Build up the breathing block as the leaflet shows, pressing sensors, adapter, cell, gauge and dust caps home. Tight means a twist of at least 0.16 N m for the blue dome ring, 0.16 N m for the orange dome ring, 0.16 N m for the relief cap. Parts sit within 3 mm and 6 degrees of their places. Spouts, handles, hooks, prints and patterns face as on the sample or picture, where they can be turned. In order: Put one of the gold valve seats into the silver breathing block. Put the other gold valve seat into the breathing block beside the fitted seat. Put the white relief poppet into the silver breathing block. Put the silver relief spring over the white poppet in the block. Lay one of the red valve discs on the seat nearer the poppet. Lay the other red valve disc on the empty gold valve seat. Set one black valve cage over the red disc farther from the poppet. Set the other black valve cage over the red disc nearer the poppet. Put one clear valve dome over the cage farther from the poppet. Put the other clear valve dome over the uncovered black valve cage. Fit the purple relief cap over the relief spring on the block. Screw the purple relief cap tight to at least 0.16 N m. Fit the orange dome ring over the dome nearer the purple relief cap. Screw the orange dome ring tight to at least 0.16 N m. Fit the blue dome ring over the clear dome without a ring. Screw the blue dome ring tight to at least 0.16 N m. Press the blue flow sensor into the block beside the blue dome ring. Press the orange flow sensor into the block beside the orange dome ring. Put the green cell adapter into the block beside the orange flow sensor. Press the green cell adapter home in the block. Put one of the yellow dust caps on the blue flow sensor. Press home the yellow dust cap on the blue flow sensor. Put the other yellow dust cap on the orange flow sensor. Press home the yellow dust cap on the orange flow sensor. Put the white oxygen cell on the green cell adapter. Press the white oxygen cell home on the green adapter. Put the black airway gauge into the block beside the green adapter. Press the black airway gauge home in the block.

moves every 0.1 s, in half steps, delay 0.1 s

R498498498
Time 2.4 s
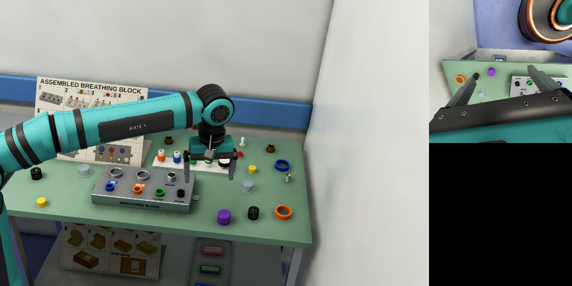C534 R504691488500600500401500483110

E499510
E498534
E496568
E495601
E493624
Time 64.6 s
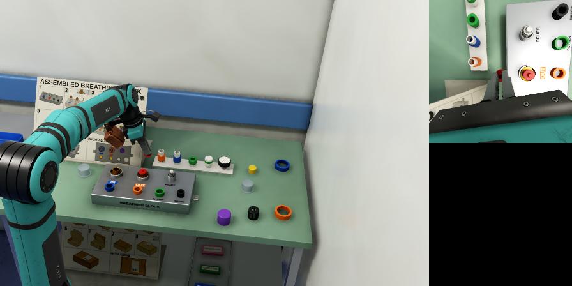C534 R448731568532595503506501400009

R384504421498560500500
R394508437500556502500
R415512460500542502500
R441512483500528502500
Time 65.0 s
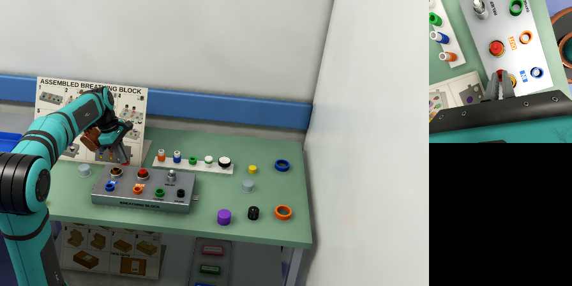C534 R430732556532594492474501403009

R465510496
hold
hold
hold
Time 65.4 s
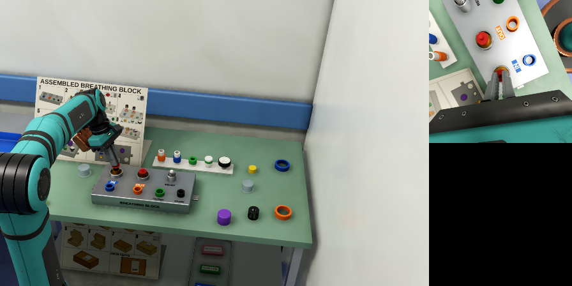C534 R424734555531595489466500406009

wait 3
R500498500
hold
R502498499
R502498499
hold
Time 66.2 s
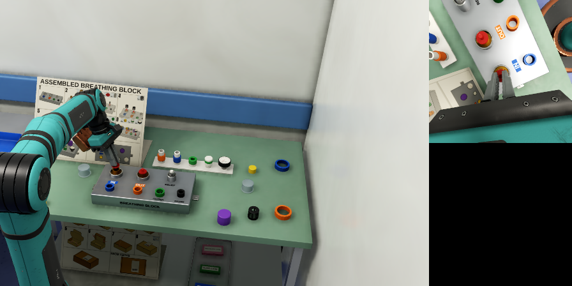C534 R424734555530595489466500406009

hold
R499504498
R497510499
R497516499
R499518498
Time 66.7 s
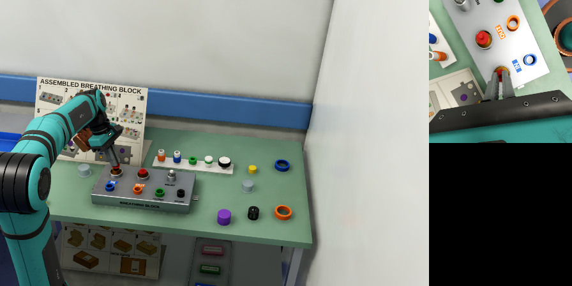C534 R424735556530595489466500406009

R499514498
R499510498
hold
hold
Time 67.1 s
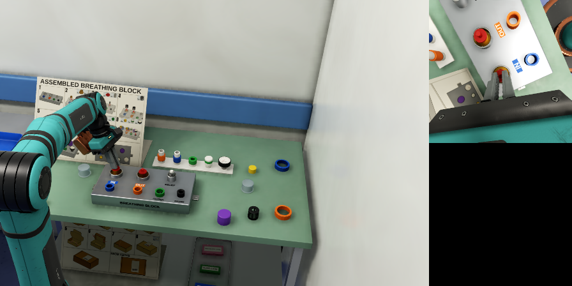C534 R424737556530595489466500406009

hold
R499498498500500500513
hold
hold
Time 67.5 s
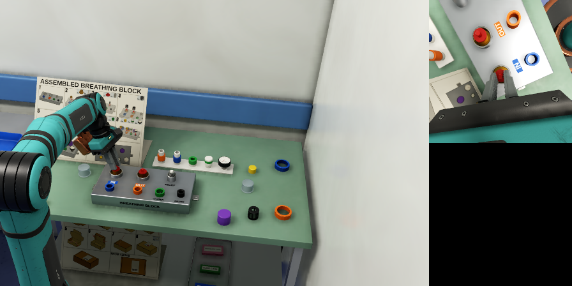C534 R424738556530595489466500406022

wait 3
R502482499
R497468499
R485456499501504502500
R466456500501508504529
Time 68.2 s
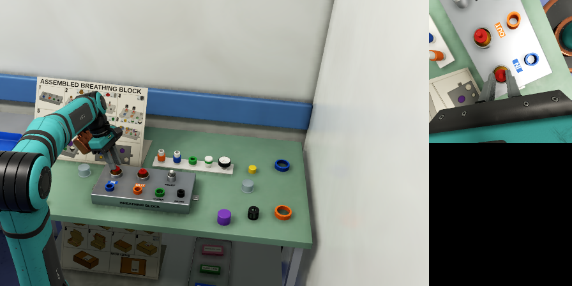C534 R424736556530595489466500406022

R428470501503516509500
R394484504505522513500
R368498504507528517500
R356508505507530516500
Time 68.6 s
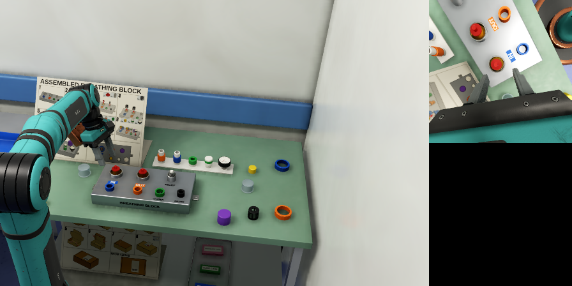C534 R415731556526596489460500408051

R351514506509530518500
R349520507511530517500
R348524507512532516500
R350528507513532516500
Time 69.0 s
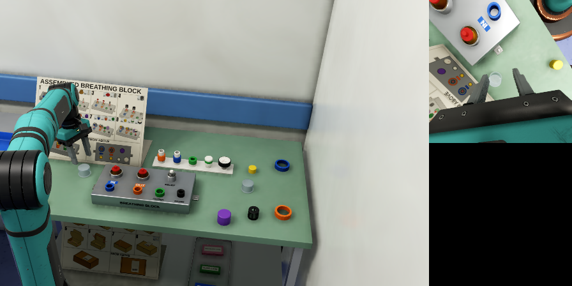C534 R392733557516598490445500416051

R353532507512532516500
R355536507514530517500
R366538507513528515500
R382540506512524513500
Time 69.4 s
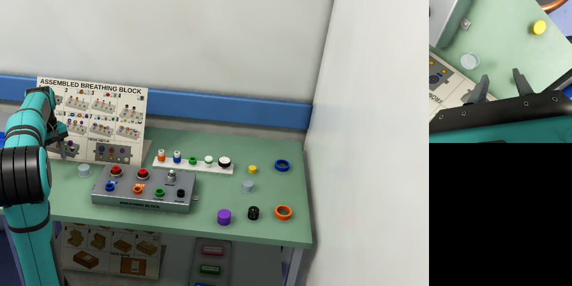C534 R369738559507600494432501427051

R414538504507518510500
R446532502504512507500
R473522500
hold
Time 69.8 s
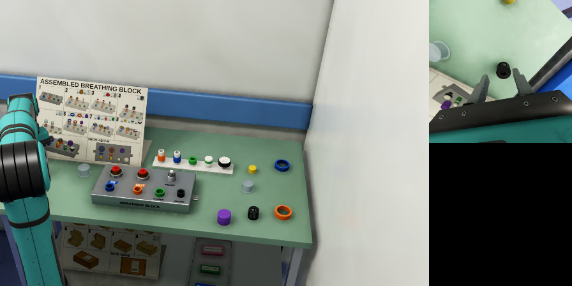C534 R353744560501600499424500435051

hold
R498498499502500501500
R501498498
hold
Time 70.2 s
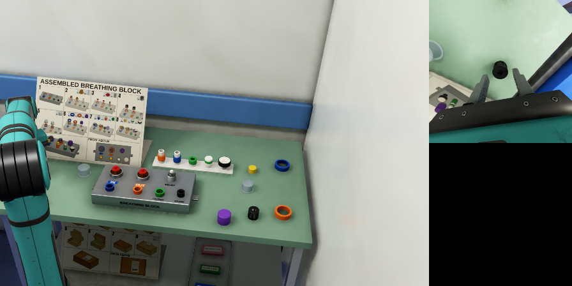C534 R351745560500600500423500436051

R501498498
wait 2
R500506500
R500514500
R501526498
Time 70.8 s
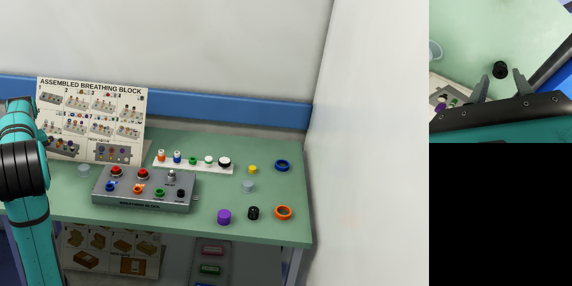C534 R351746560500600500423500436051

R501530498
R501530498
R501526498
R501518498
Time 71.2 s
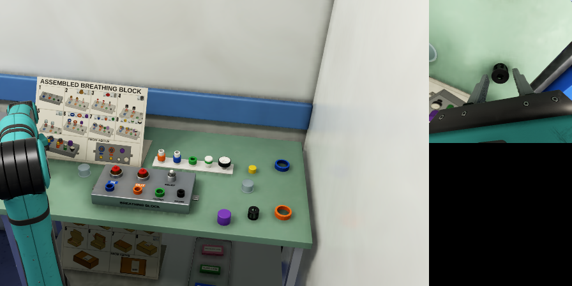C534 R351751560500600500423500436051

R501510498
hold
hold
R501498498500500500480
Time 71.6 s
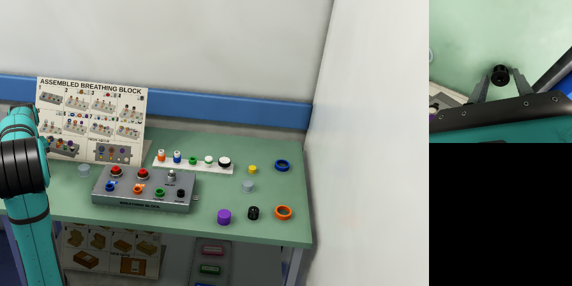C534 R351753560500600500423500436051

R501498498
hold
hold
hold
R501498498500500500495
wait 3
R504484498
R513468497500502500500
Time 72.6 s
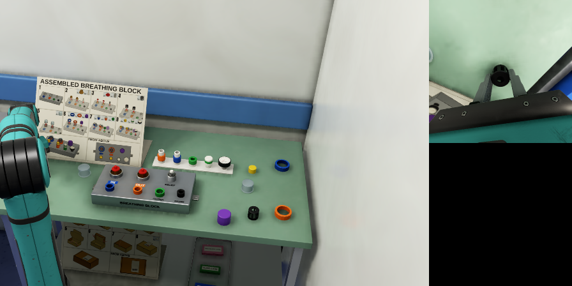C534 R351753560500600500423500436035

R537446497500508500500
R565430494500514500500
R593426493500520500500
R613430492500524500500
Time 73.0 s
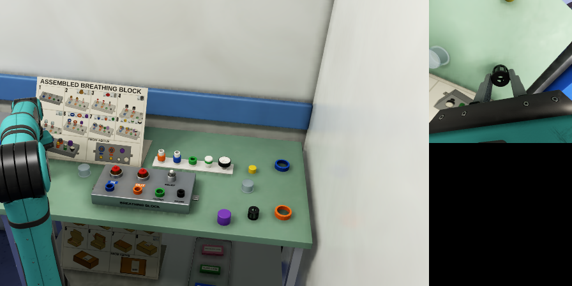C534 R358745560500600500420500439035

R626440491501526498500
R632448491501526498500
R634454490501526498500
R636460489501528498500
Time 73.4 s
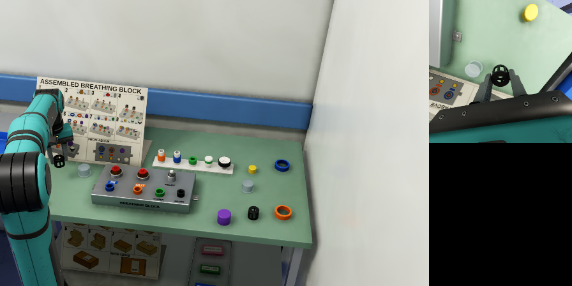C534 R377736559499600500413500451035

R637464490501528498500
R639468490501530498500
R639474491499528497500
R639480490499528497500
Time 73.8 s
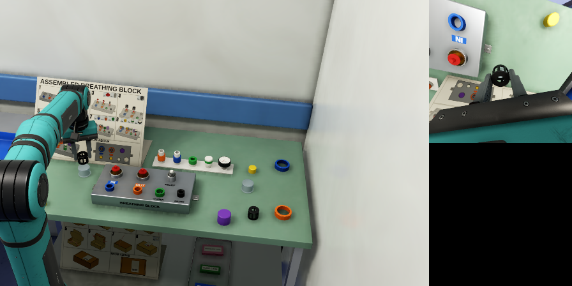C534 R398730557499600500406499465035

R630488490499526497500
R614496491501524498500
R585506493501518498500
R557512495500512498500
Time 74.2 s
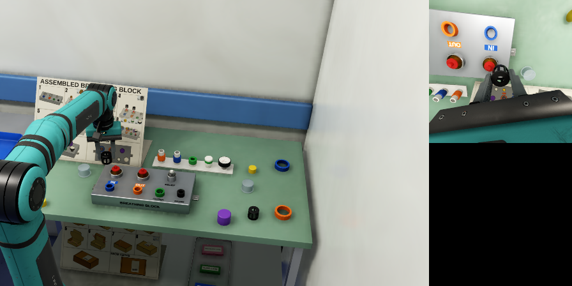C534 R418728556500600500402500479035

hold
R513506498
hold
hold
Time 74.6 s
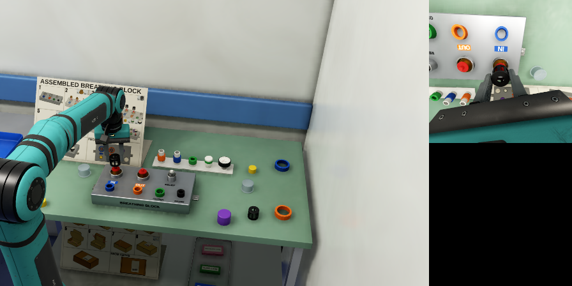C534 R424730556500600500402500483035

hold
R498504498
R498512498
R498520500
R500524500
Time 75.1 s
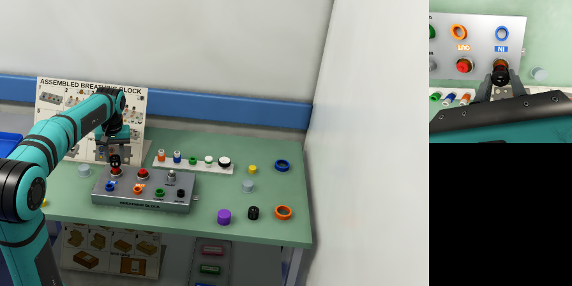C534 R424731556500600500401500483035

R500526498
R500528498
R498528498
R498526498
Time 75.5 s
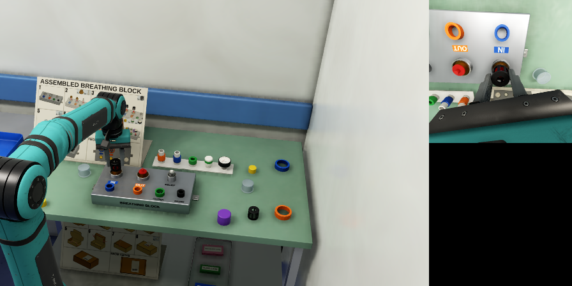C534 R424736556500600500401500483035

R500520498
R500514498
hold
hold
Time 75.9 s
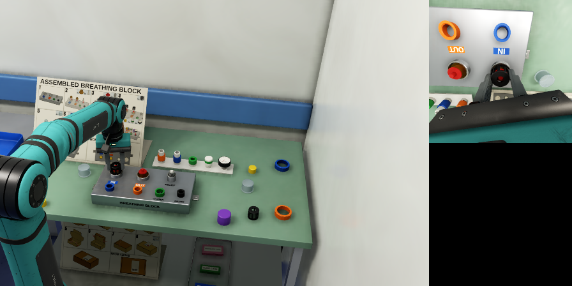C534 R424740556500600500401500483035

hold
R498498498500500500513
hold
hold
R500498498
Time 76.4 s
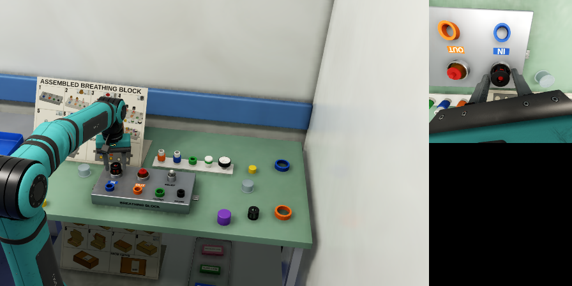C534 R424740556500600500402500483048

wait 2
R500482498
R500464498
R500444498
R507436497
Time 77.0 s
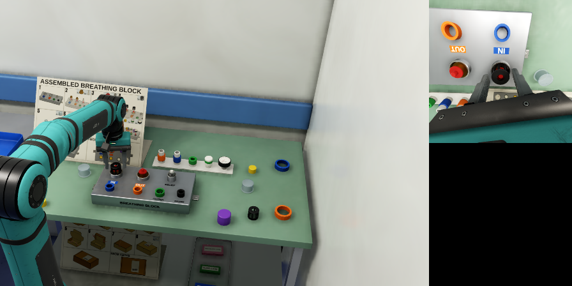C534 R424737556500600500402500483048

R534448490
R567468479500500500503
R601488469
R622500463
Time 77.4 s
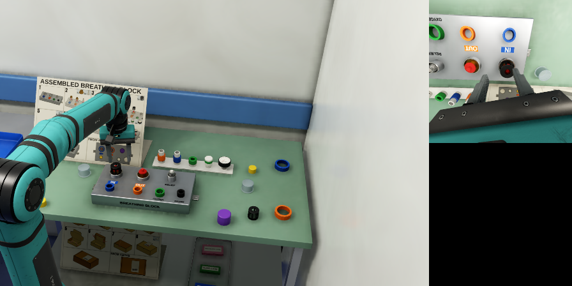C534 R430730554500600500402500483051

R635506461500500500500
R639508459
R641508458
R641510458
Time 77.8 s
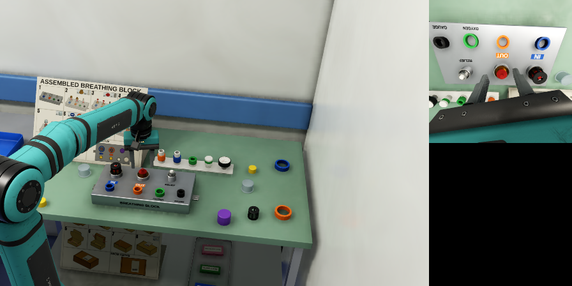C534 R451731548499600500401499483051

R641512458
R639512457
R639512457
R639514457
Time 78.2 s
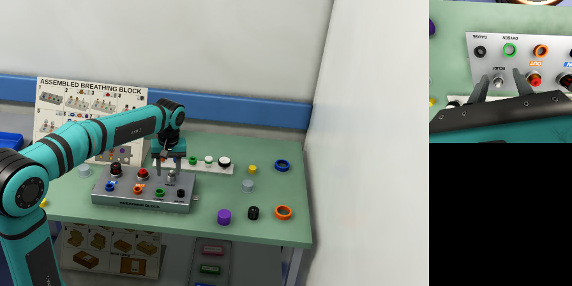C534 R473732542499600500401499483051

R641516458
R641516458
R641516458
R639516457
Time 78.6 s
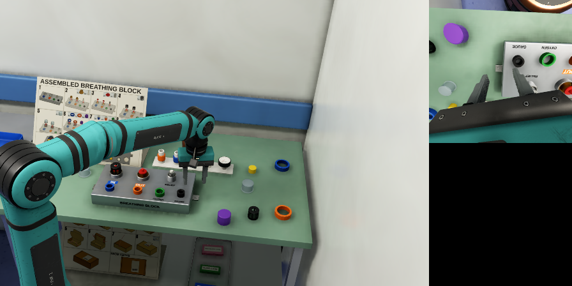C534 R496735536499600500401499483051

R639518457
R639520457
R639522459
R637524459
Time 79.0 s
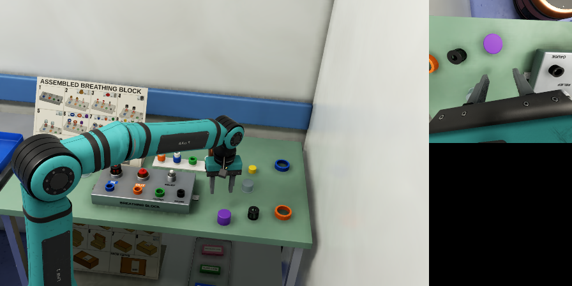C534 R518738529499600500401499483051

R628526464
R611528467
R584528474
R554524481
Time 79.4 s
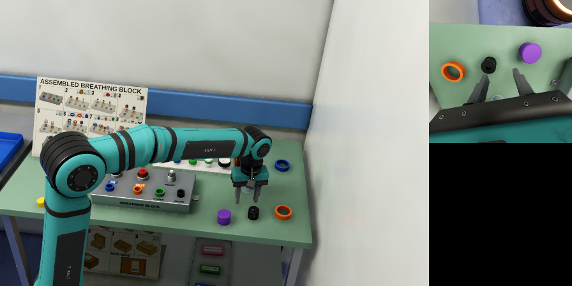C534 R538743524499600500401499483051

R528514489
hold
hold
hold
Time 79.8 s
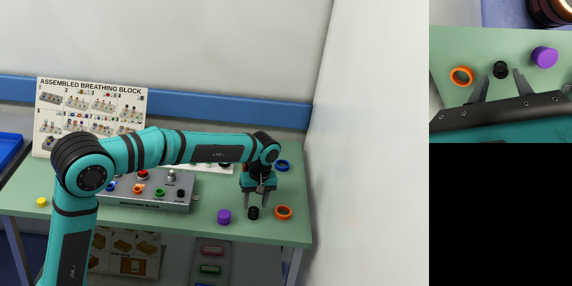C534 R543745522500600500402500483051

hold
R498506500
R496516499
R496526499
R496530497
R498528498
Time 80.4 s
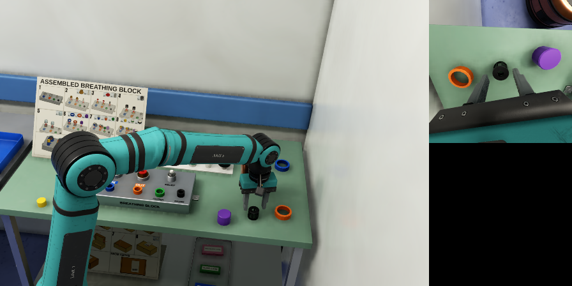C534 R543748522500600500402500483051

R500524498
R500516498
R498510498
hold
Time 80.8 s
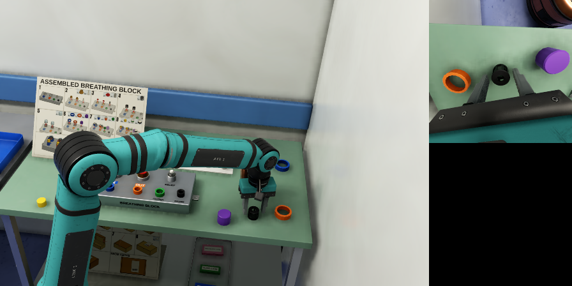C534 R543752522500600500402500483051

hold
hold
R498498498500500500480
hold
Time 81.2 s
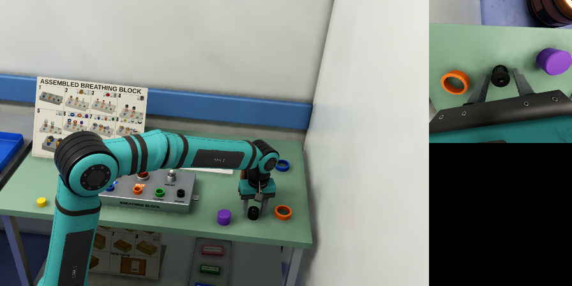C534 R543753522500600500402500483051

hold
hold
hold
R498496498500500500496
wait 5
R498496498
hold
hold
R494482499
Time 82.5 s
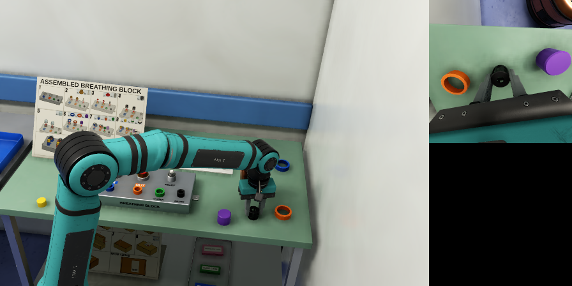C534 R543753522500600500402500483034

R487464502
R462440510
R434426519
R403426530
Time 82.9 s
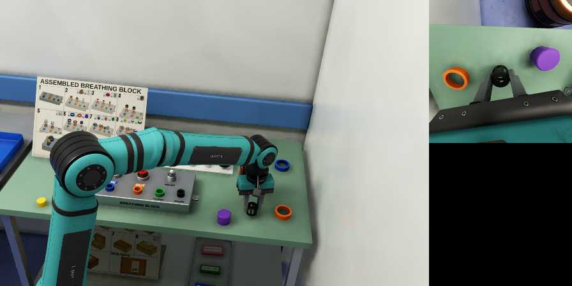C534 R540747523500600500401500483034

R384432535
R373442539
R367450542
R364456543
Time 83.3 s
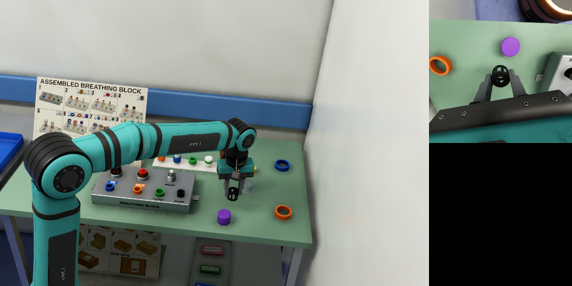C534 R522737529500600499402500483034

R363464543
R362468543
R361472543
R361476543
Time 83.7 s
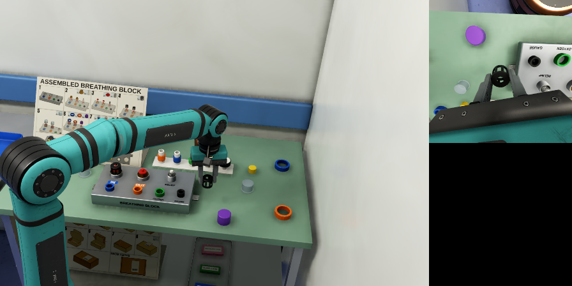C534 R501732536500600499402500483034

R359478542
R360480545
R358484544
R358490544
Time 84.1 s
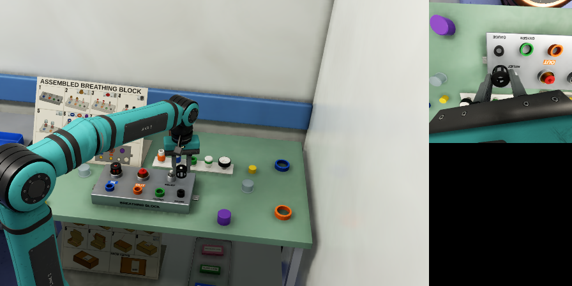C534 R479728543501600499402500483034

R360494544
R369498540
R384504536
R412510527
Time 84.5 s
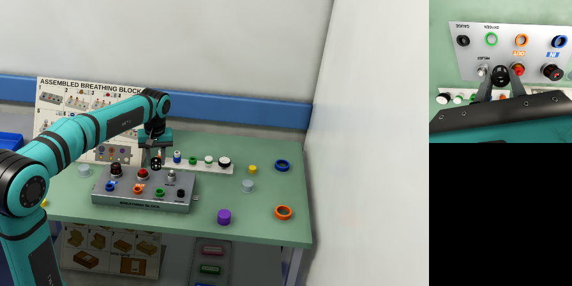C534 R457728550501600499402500483034

R440514518
R468512509
hold
R496500499502500500500
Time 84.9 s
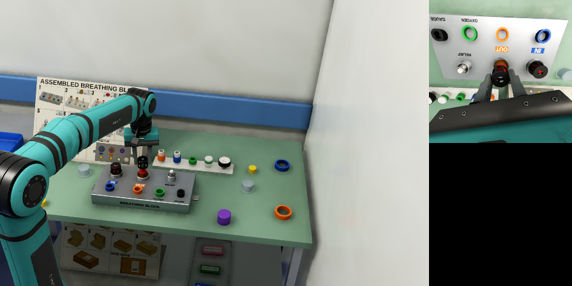C534 R447730553500600499402500483034

R498498500
hold
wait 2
R500506498
R500512498
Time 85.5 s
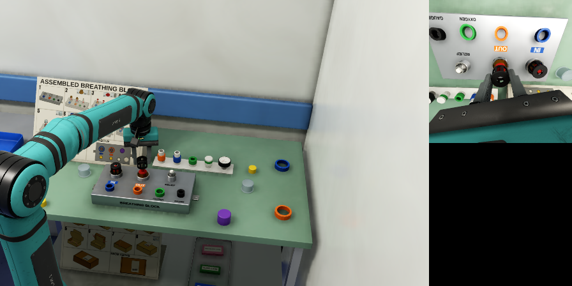C534 R447730554500600500402500483034

R500522498
R498526498
R498528498
R498528498
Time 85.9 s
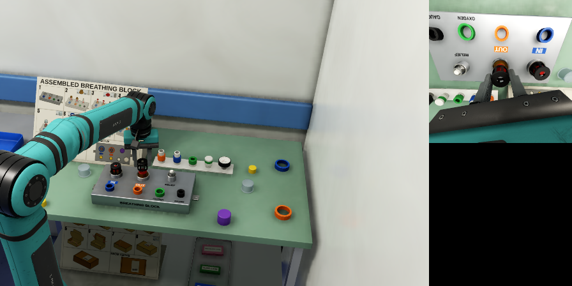C534 R447733554500600500402500483034

R500528498
R500526498
R500522498
R498514498
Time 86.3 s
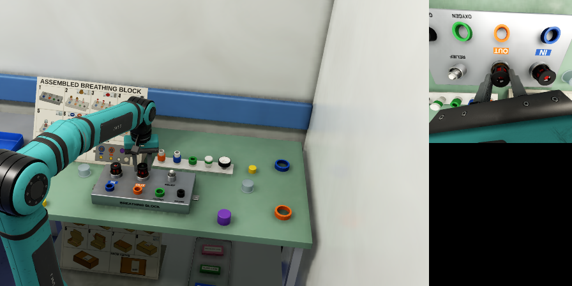C534 R447738554500600500402500483034

hold
hold
hold
R500498498500500500513
